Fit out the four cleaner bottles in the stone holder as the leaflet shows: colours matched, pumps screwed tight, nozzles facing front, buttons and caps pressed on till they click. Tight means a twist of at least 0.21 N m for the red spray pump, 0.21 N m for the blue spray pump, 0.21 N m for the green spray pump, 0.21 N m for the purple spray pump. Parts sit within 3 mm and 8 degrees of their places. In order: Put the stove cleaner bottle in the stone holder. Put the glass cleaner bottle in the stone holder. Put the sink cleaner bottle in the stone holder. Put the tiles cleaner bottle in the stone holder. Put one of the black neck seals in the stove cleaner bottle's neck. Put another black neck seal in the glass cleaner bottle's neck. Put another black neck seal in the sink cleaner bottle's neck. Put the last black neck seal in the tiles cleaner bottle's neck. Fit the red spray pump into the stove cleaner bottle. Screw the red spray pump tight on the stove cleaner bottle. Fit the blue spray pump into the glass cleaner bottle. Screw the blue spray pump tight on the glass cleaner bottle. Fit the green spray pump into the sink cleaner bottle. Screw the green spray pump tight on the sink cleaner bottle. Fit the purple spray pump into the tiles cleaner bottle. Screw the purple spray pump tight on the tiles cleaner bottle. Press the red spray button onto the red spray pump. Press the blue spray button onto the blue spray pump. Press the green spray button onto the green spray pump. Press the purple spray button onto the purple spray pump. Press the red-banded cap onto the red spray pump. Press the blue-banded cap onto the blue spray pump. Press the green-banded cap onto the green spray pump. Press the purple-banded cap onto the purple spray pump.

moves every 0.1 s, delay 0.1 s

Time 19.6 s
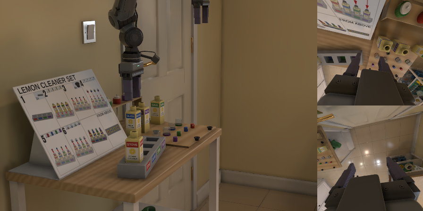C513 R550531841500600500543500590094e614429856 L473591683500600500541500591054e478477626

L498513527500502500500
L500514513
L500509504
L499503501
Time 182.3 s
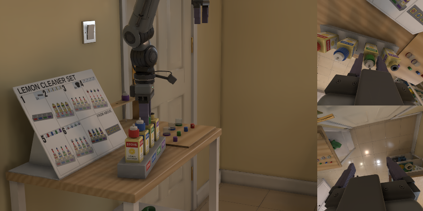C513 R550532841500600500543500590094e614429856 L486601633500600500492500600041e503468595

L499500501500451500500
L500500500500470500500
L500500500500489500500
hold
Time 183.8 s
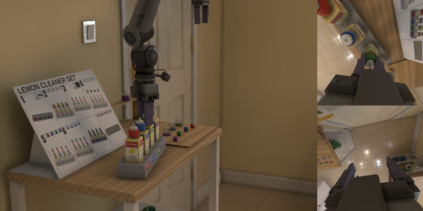C513 R550531841500600500543500590094e614429856 L486601633500600500477500597030e503469595

L499500500500551500500
L499500501500551500500e496498502
L499500501500551500500
L499500501500551500500
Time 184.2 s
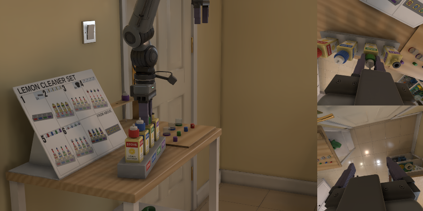C513 R550532841500600500543500590094e614429856 L486601633500600500544500590030e502468595

L500500500500551501500
L500500500501551501500
L499500501500551500500
L499500501500551500500
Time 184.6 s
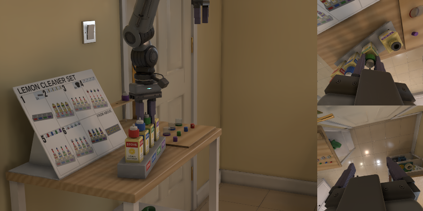C513 R550532841500600500543500590094e614429856 L486602633500600500594500533030e502468596

L500500501500551500500
L500500501501551501500
L500500501501550500500e497497501
L500500501501543500500
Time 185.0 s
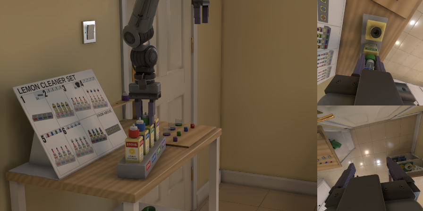C513 R550532841500600500543500590094e614429856 L486602633500600500591500458030e501468596

L500500501501536500500
L500500501501533500500
L500500502501531500500
L500500502501520500500
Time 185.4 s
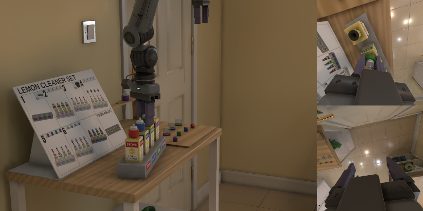C513 R550531841500600500543500590094e614429856 L486602633500600500551500414030e501468596

hold
hold
L500500501500502500511
hold
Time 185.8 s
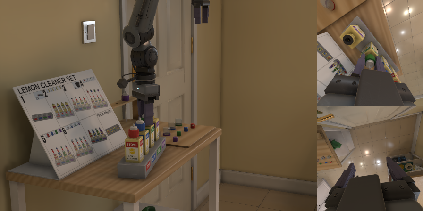C513 R550532841500600500543500590094e614429856 L486602633500600500546500411030e501468596

hold
hold
L500498499
L500489499
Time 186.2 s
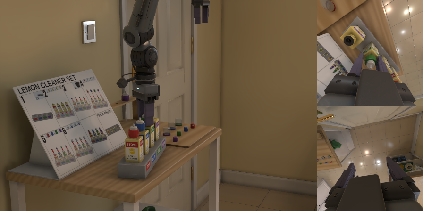C513 R550531841500600500543500590094e614429856 L486601633500600500545500411041e501467596

L499477500
L499465502500498500500
L498458507500496500500
L496458517500492500500
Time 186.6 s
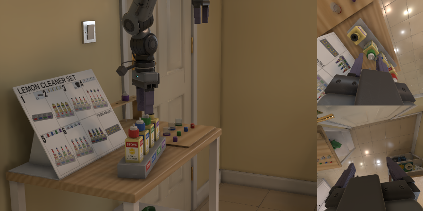C513 R550532841500600500543500590094e614429856 L485587635500600500547500412041e506460591

L493463527500487500503
L492474533500483500500
L491485535500482499500
L491492536500482499500
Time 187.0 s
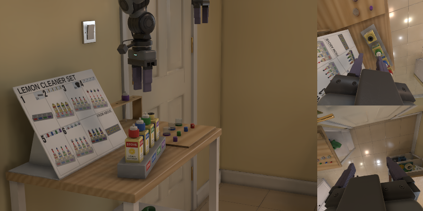C513 R550532841500600500543500590094e614429856 L483575648500600500566500425044e503459593

L491496536500482500500
L492500536500482500500e473512523
L491502536500482500500
L490503536500482500500
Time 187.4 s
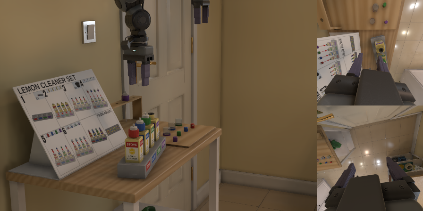C513 R550531841500600500543500590094e614429856 L478575666499600500586501449044e492465603

L492505535500482499500
L492506535500482500500
L492506536500482500500
L492507536500482500500
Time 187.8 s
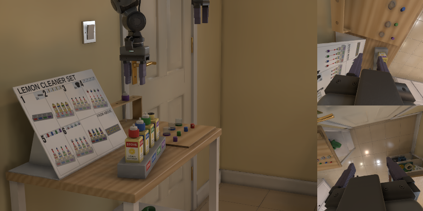C513 R550532841500600500543500590094e614429856 L476577680500600500596500471044e483472615

L491507536500482500500
L491506535500482500500
L492506535500483500500
L492506535500483500500
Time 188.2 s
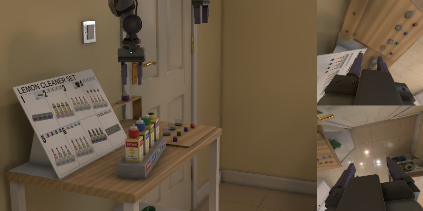C513 R550531841500600500543500590094e614429856 L472580696500600500600500498044e477479630

L492507535500482500500e489510535
L491507536500482500500
L491506536500482500500
L491506536500482500500
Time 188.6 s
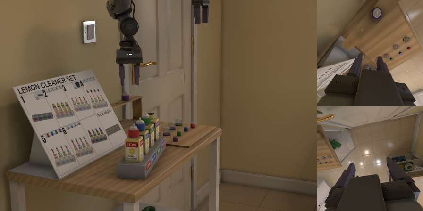C513 R550531841500600500543500590094e614429856 L469583712500600500597500526044e474483645

L491506535500483500500
L491506535500483501500
L492507535500482501500
L492509533500483500500
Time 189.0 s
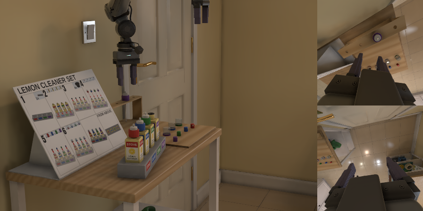C513 R550531841500600500543500590094e614429856 L466586727500600500586500551044e474488661

L492512530500485500500
L495514520500490500500
L498515511500495501500
L499509504500498501500
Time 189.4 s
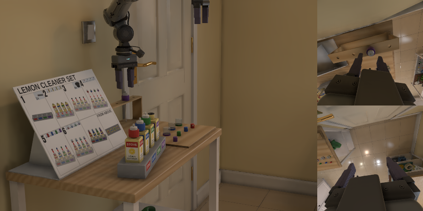C513 R550532841500600500543500590094e614429856 L464592737500600499576500565044e476492672

L499503502
hold
hold
L500511500
